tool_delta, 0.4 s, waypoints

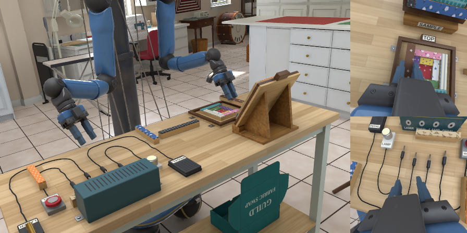R -360 488 1085, 49 81 -32, -56 1 -83, 41. L 237 508 1510, 33 82 -47, -82 0 -58, 23. Camera 585, -3 36 93, 100 8 0

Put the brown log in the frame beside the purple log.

R429623456481501525500 L500500500500500500478
